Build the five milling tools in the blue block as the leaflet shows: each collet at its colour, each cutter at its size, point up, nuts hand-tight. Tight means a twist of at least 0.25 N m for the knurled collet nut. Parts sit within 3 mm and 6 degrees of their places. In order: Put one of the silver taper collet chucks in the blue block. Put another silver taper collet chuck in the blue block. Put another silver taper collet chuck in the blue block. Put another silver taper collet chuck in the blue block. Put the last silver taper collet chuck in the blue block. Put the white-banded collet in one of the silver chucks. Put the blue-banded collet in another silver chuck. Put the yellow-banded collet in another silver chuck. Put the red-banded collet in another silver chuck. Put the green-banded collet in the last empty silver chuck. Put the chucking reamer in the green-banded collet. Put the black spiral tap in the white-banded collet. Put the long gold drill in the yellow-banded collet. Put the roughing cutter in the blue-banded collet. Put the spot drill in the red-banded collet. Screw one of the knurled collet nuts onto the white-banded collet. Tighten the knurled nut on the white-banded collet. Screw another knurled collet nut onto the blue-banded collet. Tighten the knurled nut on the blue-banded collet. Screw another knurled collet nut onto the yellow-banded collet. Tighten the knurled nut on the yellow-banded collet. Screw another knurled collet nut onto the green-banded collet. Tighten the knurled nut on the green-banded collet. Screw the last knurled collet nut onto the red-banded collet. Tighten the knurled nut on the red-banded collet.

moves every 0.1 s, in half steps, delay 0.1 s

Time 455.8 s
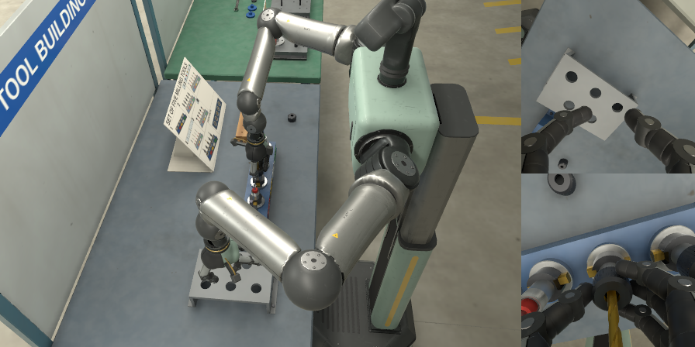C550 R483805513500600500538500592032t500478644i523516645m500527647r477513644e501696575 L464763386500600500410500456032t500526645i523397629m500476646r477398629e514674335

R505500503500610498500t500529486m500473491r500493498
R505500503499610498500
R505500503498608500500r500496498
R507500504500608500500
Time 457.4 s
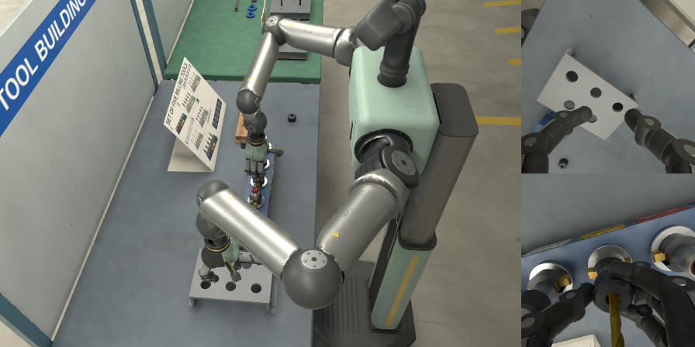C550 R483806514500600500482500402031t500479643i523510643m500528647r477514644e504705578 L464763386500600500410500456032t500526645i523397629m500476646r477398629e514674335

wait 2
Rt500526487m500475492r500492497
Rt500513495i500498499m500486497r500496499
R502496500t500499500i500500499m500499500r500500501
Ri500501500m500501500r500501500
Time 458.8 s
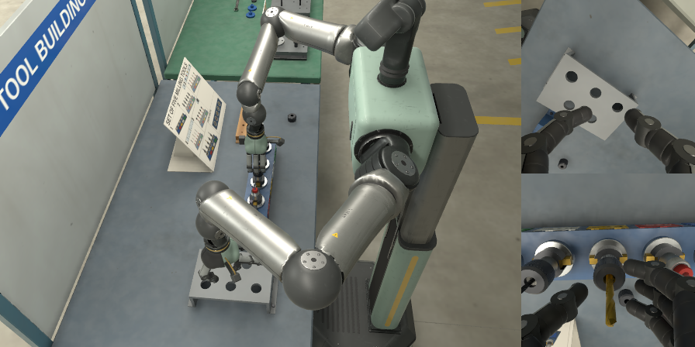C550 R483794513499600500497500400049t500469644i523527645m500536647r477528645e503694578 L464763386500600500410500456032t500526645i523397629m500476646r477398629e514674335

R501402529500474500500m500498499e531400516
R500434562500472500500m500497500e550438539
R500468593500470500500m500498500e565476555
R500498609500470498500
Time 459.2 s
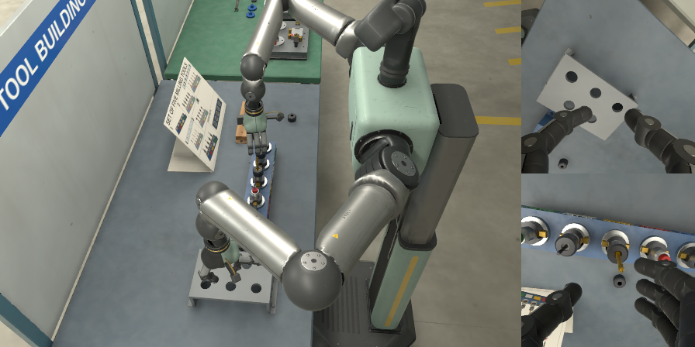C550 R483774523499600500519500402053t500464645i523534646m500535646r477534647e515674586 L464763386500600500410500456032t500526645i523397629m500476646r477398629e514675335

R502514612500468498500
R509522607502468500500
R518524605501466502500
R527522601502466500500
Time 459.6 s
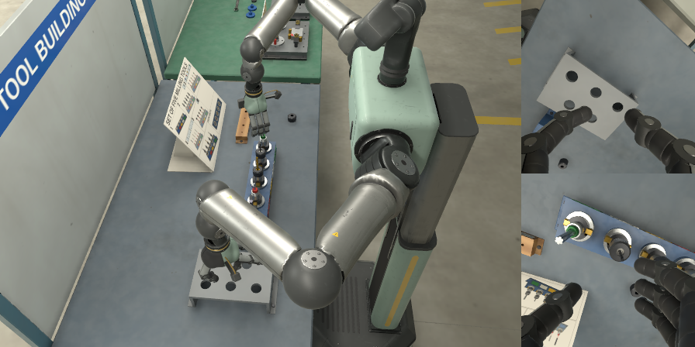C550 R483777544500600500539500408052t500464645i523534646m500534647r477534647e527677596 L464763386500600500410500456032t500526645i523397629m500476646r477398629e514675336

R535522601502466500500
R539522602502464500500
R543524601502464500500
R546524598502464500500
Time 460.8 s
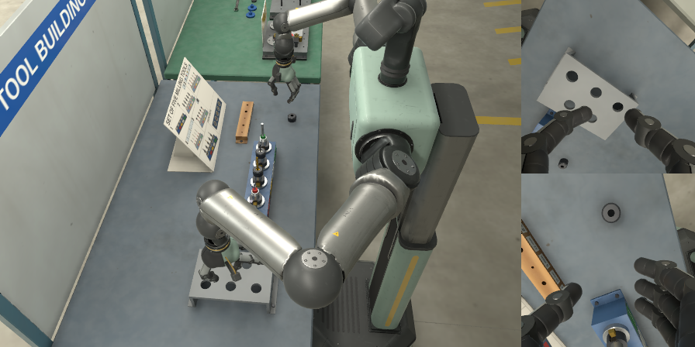C550 R510795606500600500592500461052t500464645i523534646m500534647r477534647e579698610 L464763386500600500410500456032t500526645i523397629m500476646r477398629e513674336

R532578555502476500500
R524590539502476500500
R514592520502480500500
R504576507502488500500
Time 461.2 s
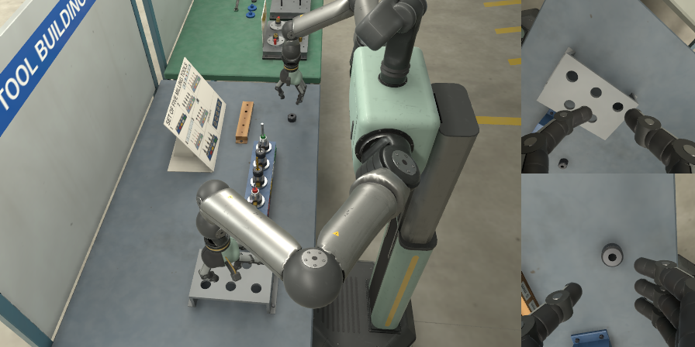C550 R517812618500600499598500479052t500464645i523534646m500534647r477534647e579698610 L464763386500600500410500456032t500526645i523397629m500476646r477398629e513675336

R502554499502494500500
R501526496501498502500
R503508497
hold
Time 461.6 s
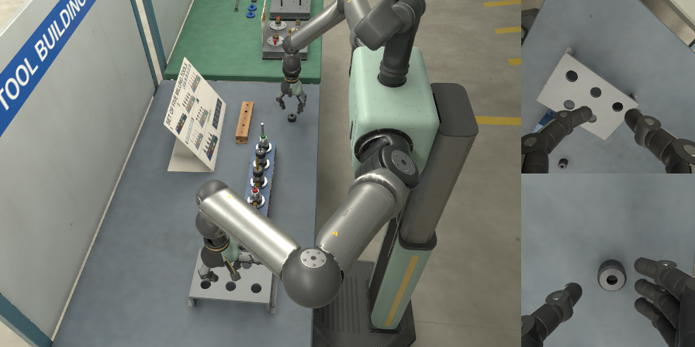C550 R518825620500600500599500485052t500464645i523534646m500534647r477534647e571699610 L464763386500600500410500456032t500526645i523397629m500476646r477398629e513675336

hold
hold
hold
hold
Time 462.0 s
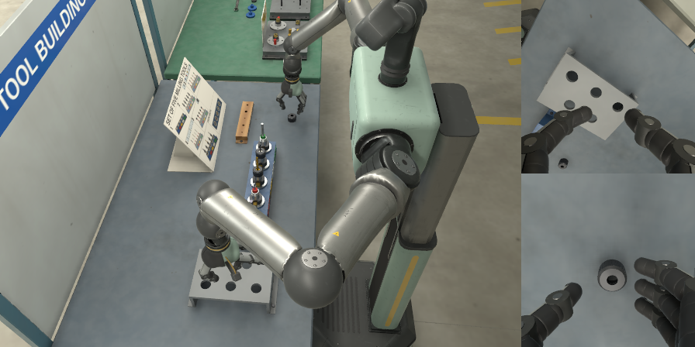C550 R518825619500600500599500485052t500464645i523534646m500534647r477534647e571699610 L464763386500600500410500456032t500526645i523397629m500476646r477398629e513675336

R499498496
hold
hold
hold
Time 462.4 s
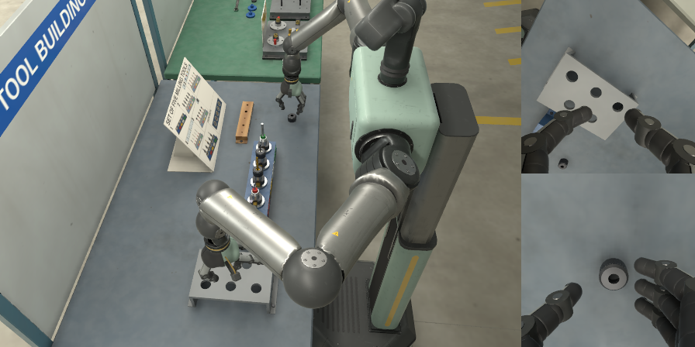C550 R517825619500600500599501485052t500464645i523534646m500534647r477534647e570699610 L464763386500600500410500456032t500526645i523397629m500476646r477398629e513675336

R506522491
R510544486
R509550490500500498500e468518494
R503540497e474522496
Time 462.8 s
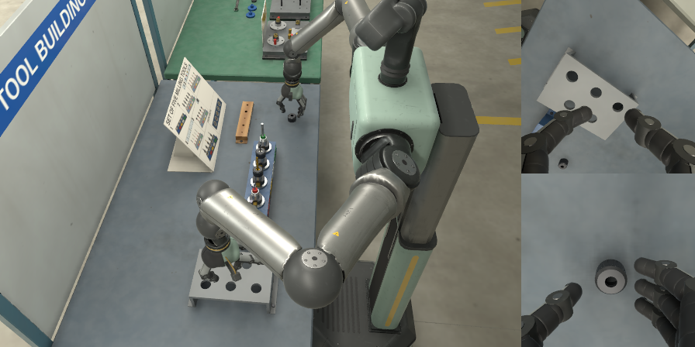C550 R518831617500600500599500485052t500464645i523534646m500534647r477534647e566701610 L464763386500600500410500456032t500526645i523397629m500476646r477398629e513675336

R504524499
hold
hold
hold
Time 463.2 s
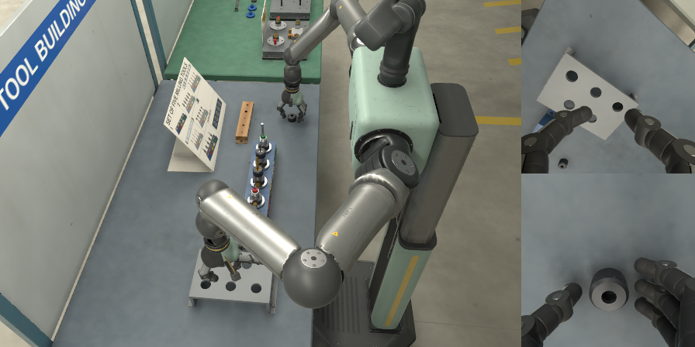C550 R519836617500600500599500484052t500464645i523534646m500534647r477534647e564703610 L464763386500600500410500456032t500526645i523397629m500476646r477398629e513675336

hold
R500498498
Rt500504500i500497500m500497500r500496500
Rt500507500i500493500m500493500r500493500
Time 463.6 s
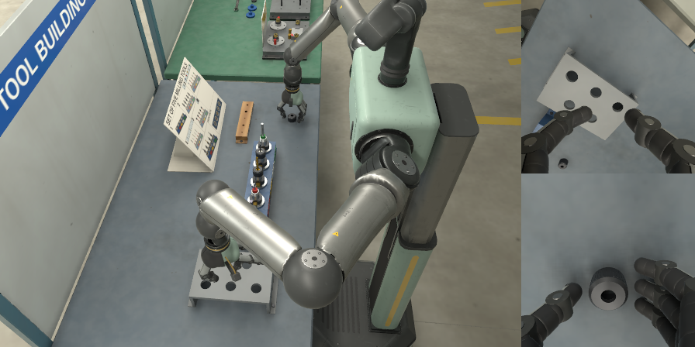C550 R519836617500600500599500484051t500465645i523534646m500534647r477534647e564703610 L464763386500600500410500456032t500526645i523397629m500476646r477398629e513675336

Rt500510500i500490500m500490500r500490500
Rt500512500i500488500m500488500r500489500
Rt500503499i500499500m500499500r500498500
Rt500506498i500499499m500498499r500498499
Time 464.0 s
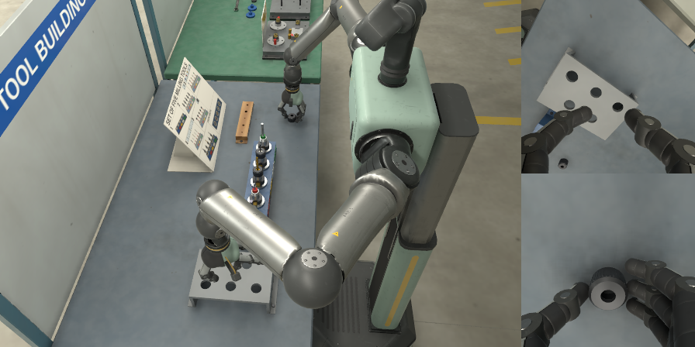C550 R519836617500600500599500484035t500473645i523524646m500526647r477524647e564703610 L464763386500600500410500456032t500526645i523397629m500476646r477398629e513675336

Rt500510496i500499499m500495498r500497498
Rt500512496i500496499m500493498r500495498
R502484499500496500500t500511497i500495499m500491498r500495499
R501460496500490500500m500489498
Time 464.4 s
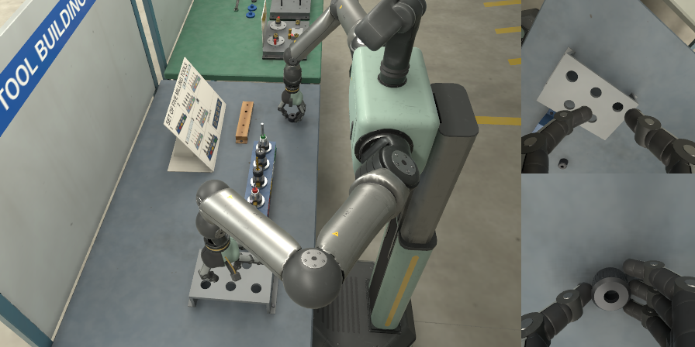C550 R519836617501600500599500485033t500477644i523522646m500528647r477521645e564703610 L464763386500600500410500456032t500526645i523397629m500476646r477398629e513675336

R495436486500476500500i500497499m500487497r500497500
R485418470500456500500t500508498i500497500m500486497
R477414451500440500500r500498500
R469420439500430500500t500509498m500485496r500498499
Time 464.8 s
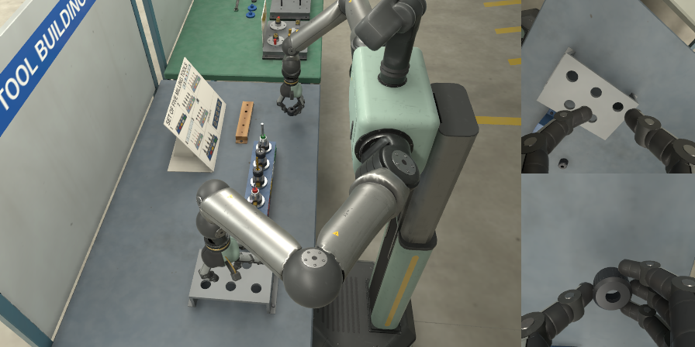C550 R516819611500600500599500516033t500478644i523518645m500528647r477518645e573699610 L464763386500600500410500456032t500526645i523397629m500476646r477398629e513675336

R464428429500422500500
R459434424500416500500
R459440422500414498500
R459442422500412498500
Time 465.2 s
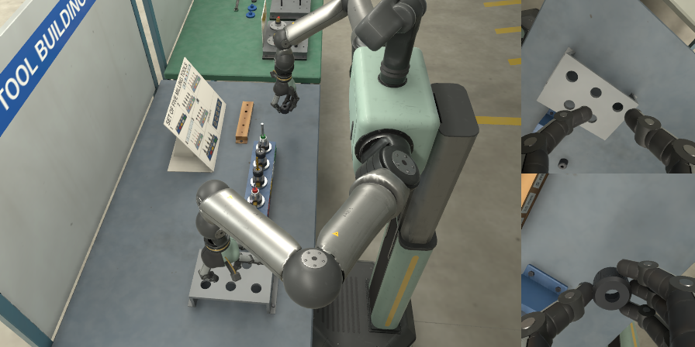C550 R508806598500600500577500564033t500478644i523518645m500528647r477517645e573698611 L464763386500600500410500456032t500526645i523397629m500476646r477398629e513675336

R460442420500412500500
R458442418498414500500e441490498
R458444420498416500500e433484496
R458442420500420500500
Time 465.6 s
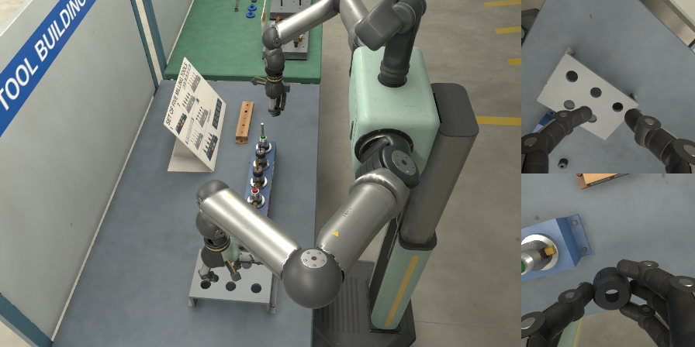C550 R499794581500600500521500598033t500478644i523517645m500528647r477517645e563696610 L464763386500600500410500456032t500526645i523397629m500476646r477398629e513674336

R462444421500430500500
R460446420500438500500e422474481
R464460428500452500500e422466475
R474482446500476500500e439468479
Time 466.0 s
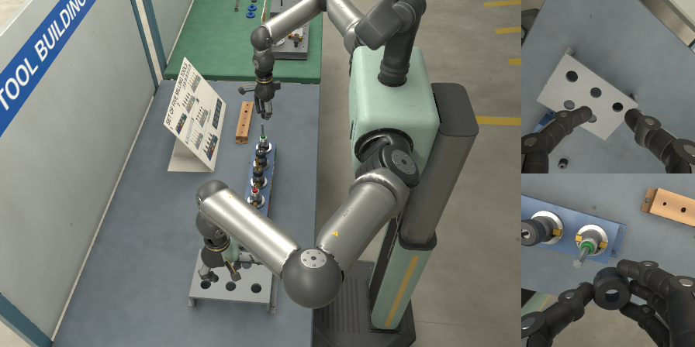C550 R490782564500600500470500596033t500478644i523517645m500528647r477517645e548692607 L464763386500600500410500456032t500526645i523397629m500476646r477398629e513674336

R485496468498490500500t500510497i500499500m500484496r500498500e459482482
R495500488
R502500499
hold
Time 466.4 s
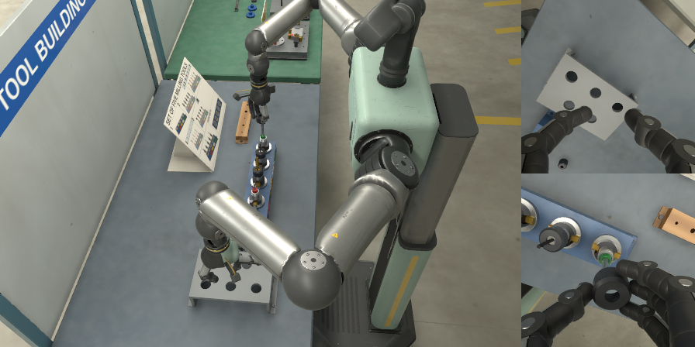C550 R487782558500600500463500593033t500478644i523517645m500528647r477517645e539688604 L464763386500600500410500456032t500526645i523397629m500476646r477398629e514675336

hold
hold
hold
R502498500
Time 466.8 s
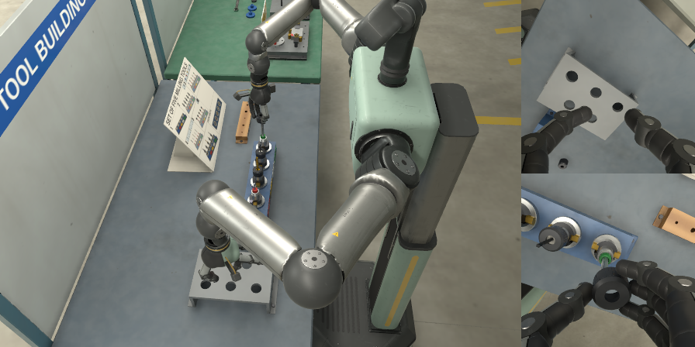C550 R487782559500600500463500593033t500478644i523517645m500528647r477517645e540688604 L464763386500600500410500456032t500526645i523397629m500476646r477398629e514675336

R504498501
hold
hold
hold
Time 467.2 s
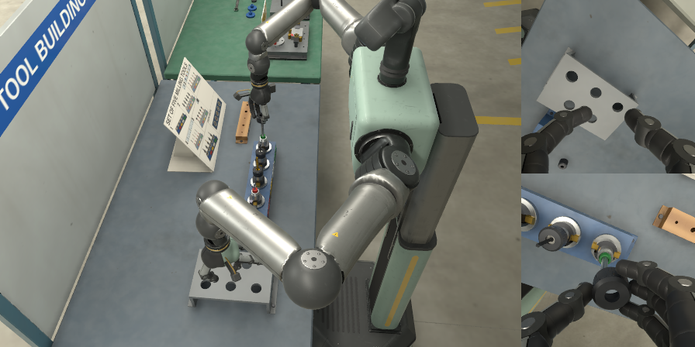C550 R487782559500600500463500593033t500478644i523517645m500528647r477517645e540688604 L464763386500600500410500456032t500526645i523397629m500476646r477398629e514675336

hold
R503500495
R504500491
R507502489
R507502489
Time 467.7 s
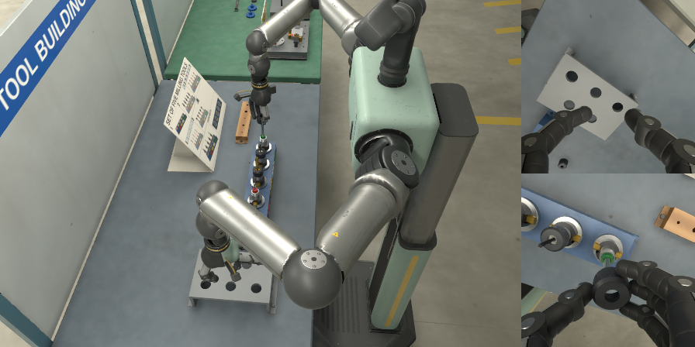C550 R488782557500600500463500593033t500478644i523517645m500528647r477517645e540688604 L464763386500600500410500456032t500526645i523397629m500476646r477398629e514675336

R504504493
R503506497
R502510499
R502510500502500500500
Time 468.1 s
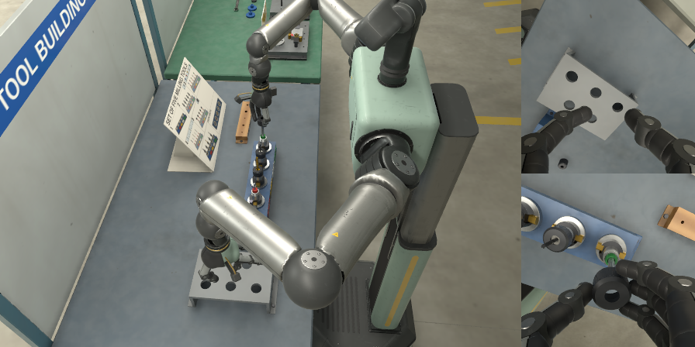C550 R488784556500600500463500593033t500477644i523517645m500528647r477517645e538688604 L464763386500600500410500456032t500526645i523397629m500476646r477398629e513675336

R502508500
R502508499
R502510499
R502510500
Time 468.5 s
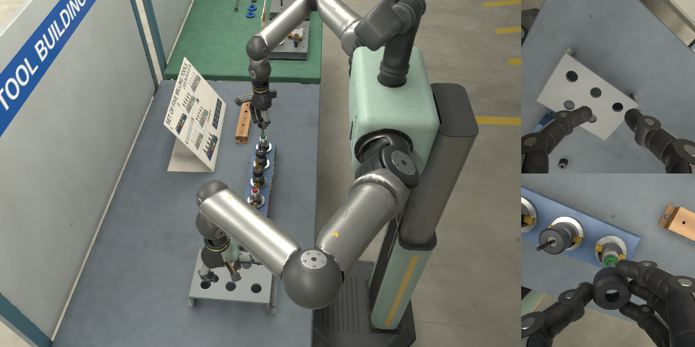C550 R488786556500600500463500593033t500477644i523517645m500528647r477517645e538689604 L464763386500600500410500456032t500526645i523397629m500476646r477398629e513675336

R502508500
R502508500
R502510500
R502510499
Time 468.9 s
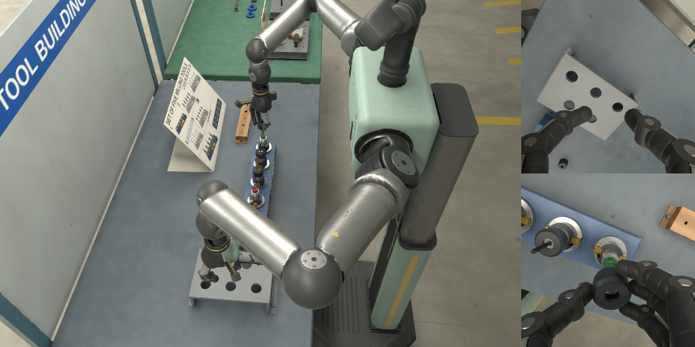C550 R488789556500600501463499593033t500477644i523517645m500528647r477517645e537690603 L464763386500600500410500456032t500526645i523397629m500476646r477398629e514675336

R504508499
R504508501
R502510500
R502510500
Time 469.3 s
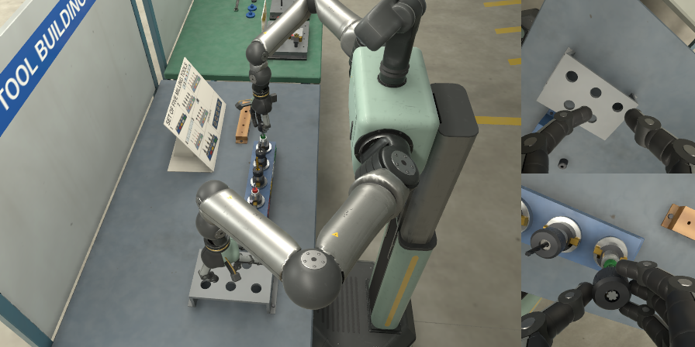C550 R488791556500600501463500593033t500477644i523517645m500528647r477517645e537691603 L464763386500600500410500456032t500526645i523397629m500476646r477398629e514675336

R502508500
R502508499
R502510499
R502510499
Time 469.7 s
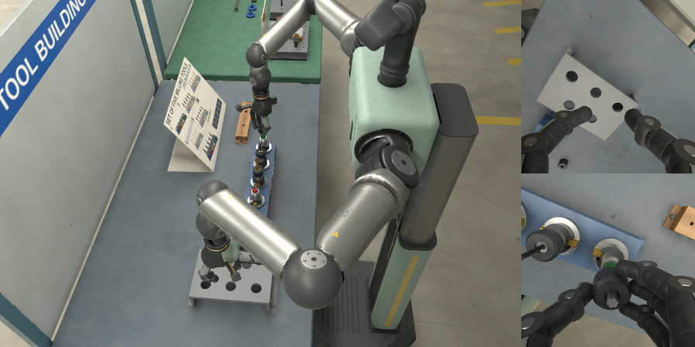C550 R488794556500600500463500593033t500477644i523517645m500528647r477517645e536692603 L464763386500600500410500456032t500526645i523397629m500476646r477398629e514675336

R502508500
R502508500
R502506499
hold
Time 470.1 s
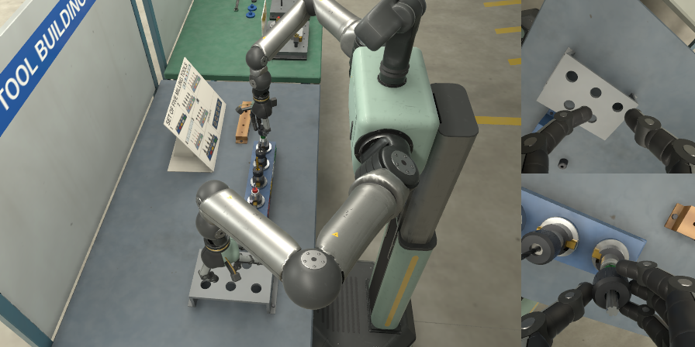C550 R488796556500600500463500593033t500477644i523517645m500528647r477517645e536693603 L464763386500600500410500456032t500526645i523397629m500476646r477398629e514675336

R502498500
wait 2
Rt500509498m500483495
R502500500
R502512500
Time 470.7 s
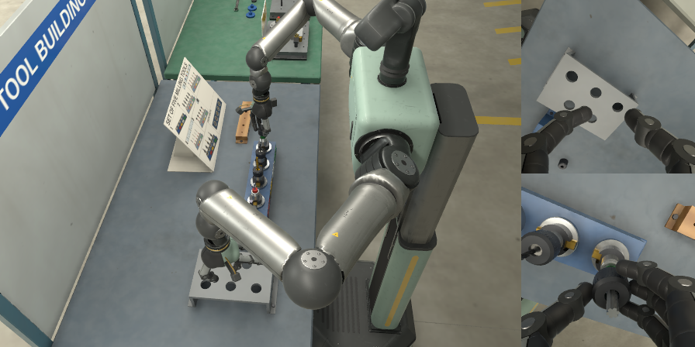C550 R488796556500600500463500593033t500477645i523517645m500527647r477517645e536693603 L464763386500600500410500456032t500526645i523397629m500476646r477398629e514675336

R502524500
R502524500t500511497i500499500
R502520499
R502518499
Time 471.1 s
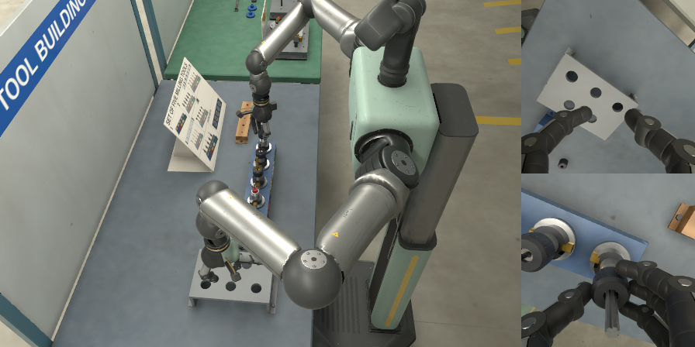C550 R488801557500600500463500593033t500477645i523516645m500527647r477516645e535695602 L464763386500600500410500456032t500526645i523397629m500476646r477398629e514675336

R502514500500506500500
R502506500498524500500e493500496
R504500499498548500500
R504500499500578500500
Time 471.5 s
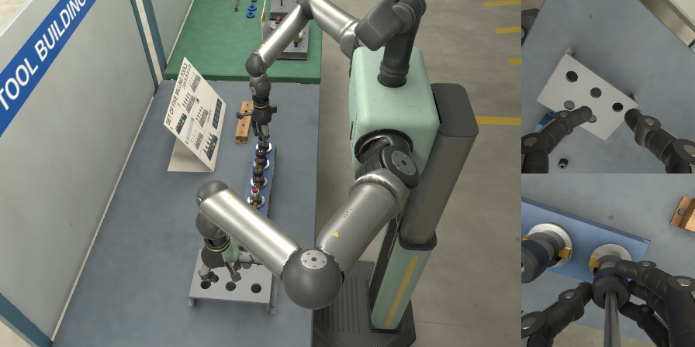C550 R488804557500600500475500597032t500477645i523516645m500527647r477516645e534696602 L464763386500600500410500456032t500526645i523397629m500476646r477398629e514675336

R504500499500598500500
R504500499500606500500
R504500499498608500500e500504500
R504500499498608500500
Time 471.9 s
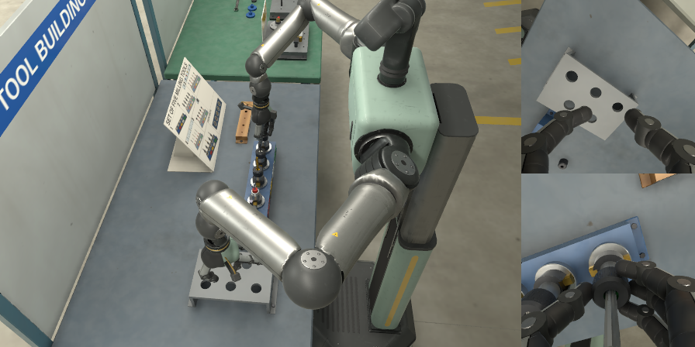C550 R488804557500600500545500589032t500477645i523516645m500527647r477516645e534697602 L464763386500600500410500456032t500526645i523397629m500476646r477398629e514675336

R504500499500606500500
R505500497500608500500
R507500498498608500500
R505500497498608500500e500506500
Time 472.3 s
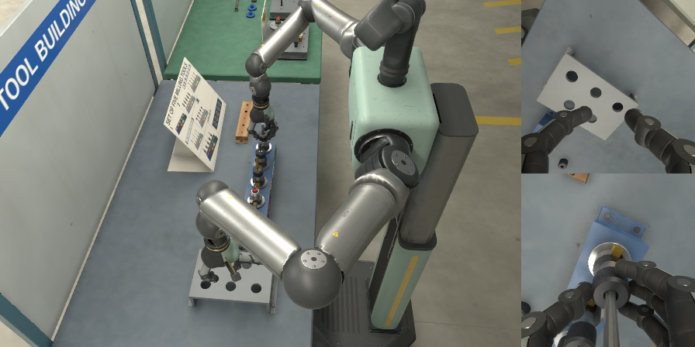C550 R488804557500600500598500519032t500477645i523516645m500527647r477516645e536699603 L464763386500600500410500456032t500526645i523397629m500476646r477398629e514675336

R505502497498606500500
R505502497498606500500
R505500497500608498500e496504499
R505500497500608498500
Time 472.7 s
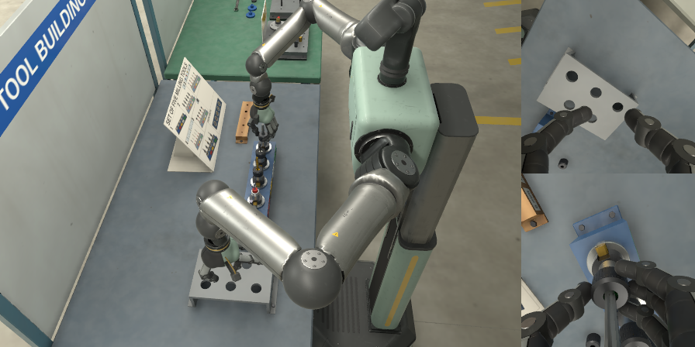C550 R488804557500600500583500444032t500477645i523516645m500527646r477516645e536700603 L464763386500600500410500456032t500526645i523397629m500476646r477398629e514675336

R503502497498608500500
R503502497498608500500
R503500495498606500500e495504497
R503500495500608500500
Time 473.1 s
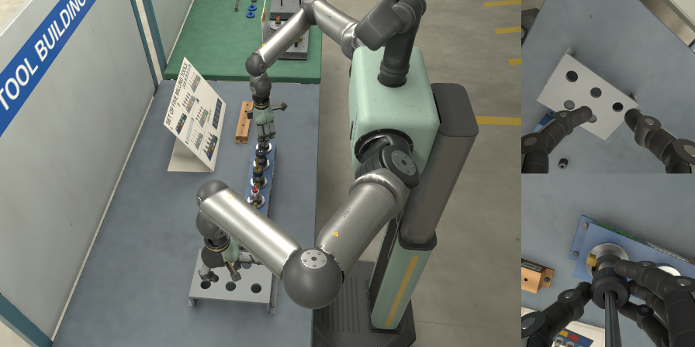C550 R488804557500600500526500404032t500476645i523516645m500526646r477516645e537702603 L464763386500600500410500456032t500526645i523397629m500476646r477398629e513675336

R501500496500608500500
R501500496498608500500
R501500496498606501500e500502500
R501500496498608501500
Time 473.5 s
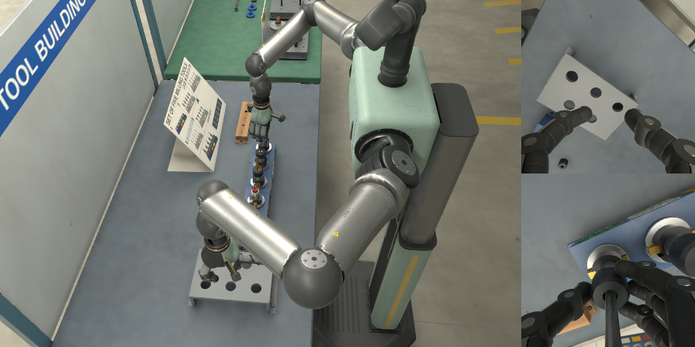C550 R488804557501600500449501414032t500476645i523516645m500526646r477516645e537703603 L464763386500600500410500456032t500526645i523397629m500476646r477398629e513675336

R499500496500606500500
R499500498500610500500
R499500498500608502500
R500500498498608501500e499504498
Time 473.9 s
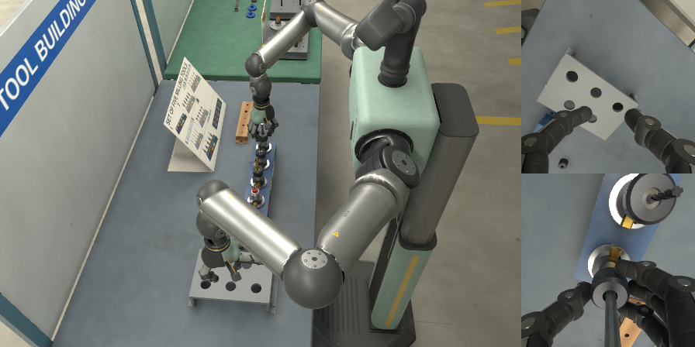C550 R488804557500600501403501477032t500476645i523516645m500526646r477516645e537704603 L464763386500600500410500456032t500526645i523397629m500476646r477398629e513675336

R500500500498602500500
R500500500500584500500
R500500500500560500500
R502500500500530500500
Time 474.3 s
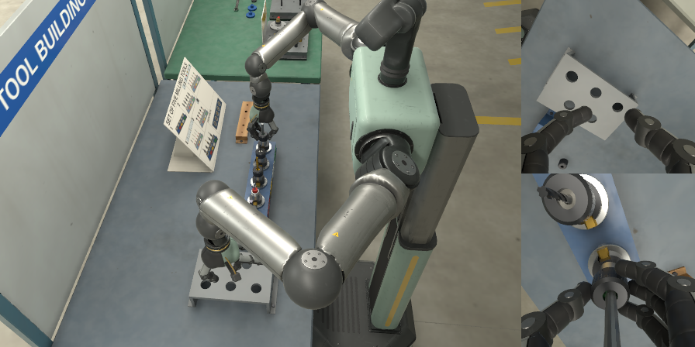C550 R488804556501600500410500543032t500476645i523516645m500526646r477516645e537705603 L464763386500600500410500456032t500526645i523397629m500476646r477398629e513675336

R502500500
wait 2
Rt500508498m500490498r500499500
R502500500500496500500t500502499m500497499
R502500500500482500500t500499500m500501500r500501500
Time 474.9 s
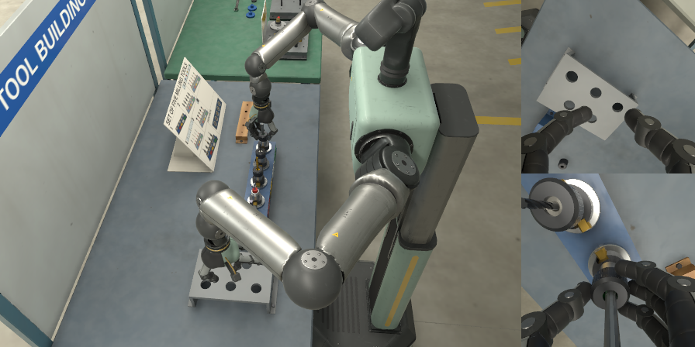C550 R488804556501600500414501550032t500476645i523516645m500526646r477516645e538705603 L464763386500600500410500456032t500526645i523397629m500476646r477398629e513675336

R502500500500464500500i500501500
R502500500500438502500t500499500i500502500r500502500
R502500500500418502500t500499500m500501500r500502500e496492499
R502500500500406500500t500497500i500504500m500503500r500505500
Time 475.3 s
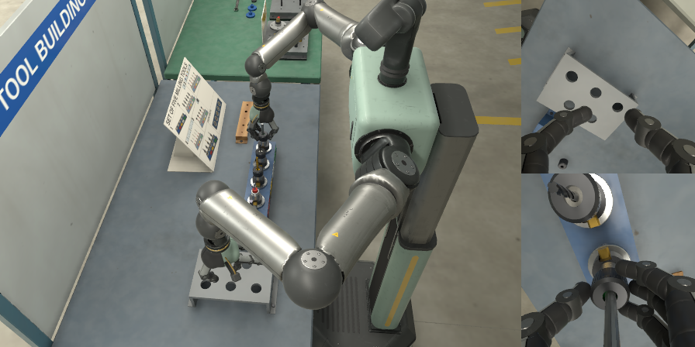C550 R488804556500600500402500517036t500474645i523517645m500528647r477517645e538704603 L464763386500600500410500456032t500526645i523397629m500476646r477398629e513675336

R500498498500398500500t500494500i500510501m500507500r500510501
R500498498500396500500t500492499i500512501r500511501
R502498499500396500500t500495499i500510501m500504500r500509501
R502498500502396500500i500506501m500501500r500506501e492492498
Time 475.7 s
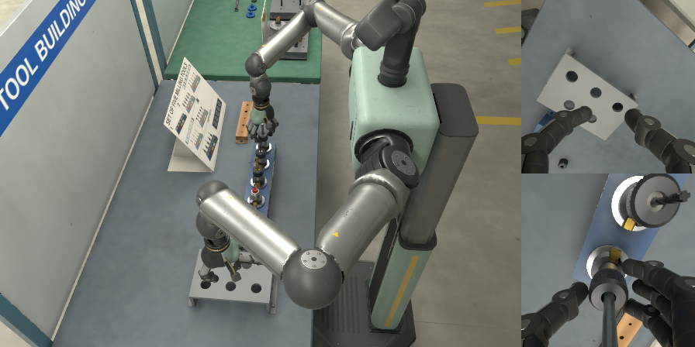C550 R488804556501600500412500453046t500469645i523524646m500533647r477525645e537704603 L464763386500600500410500456032t500526645i523397629m500476646r477398629e513675336

R502498500500396500500m500498500
R502498499500396500500
R502500499500396500500i500501500m500497500
R502498500500398502500e496490499
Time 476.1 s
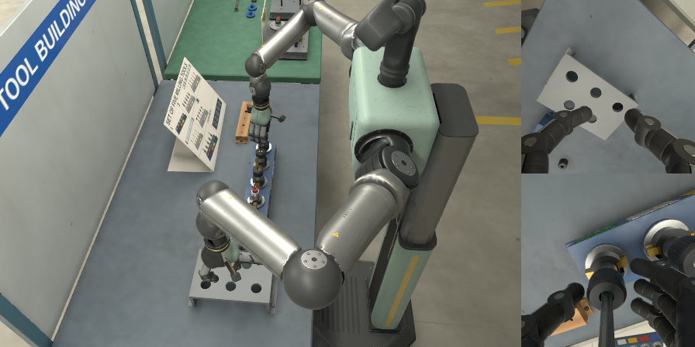C550 R488804556501600500470500405049t500467645i523530647m500533647r477530646e537703603 L464763386500600500410500456032t500526645i523397629m500476646r477398629e514675336

R502498500500396502500
R502498500502396500500t500501500
R502500499502394500500
R502500499500398500500
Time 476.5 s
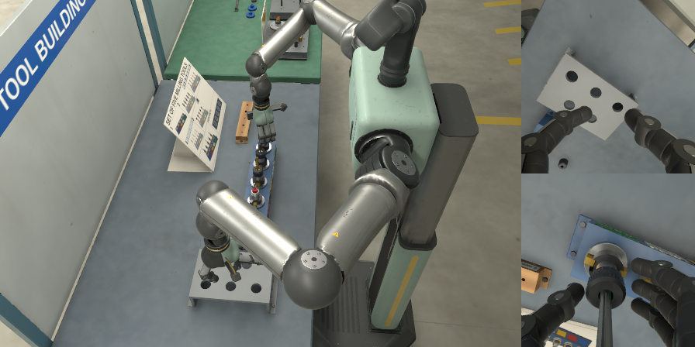C550 R488804556500600500553500415047t500467645i523531647m500531647r477530646e536701603 L464763386500600500410500456032t500526645i523397629m500476646r477398629e514675336

R502498500500396500500e494490499
R502498500500396500500
R502498499500396500500
R502500499500396500500
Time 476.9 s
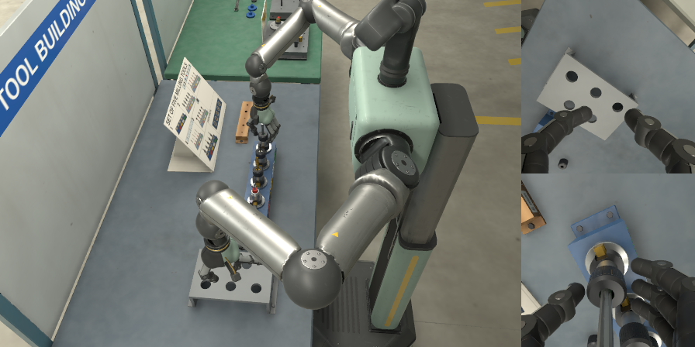C550 R488804557501600500595499468046t500467645i523531647m500531647r477530646e535700603 L464763386500600500410500456032t500526645i523397629m500476646r477398629e514675336

R500498500500398502500e493494496
R502498500500396502500
R502498499500396500500
R502498499502396500500e489490495
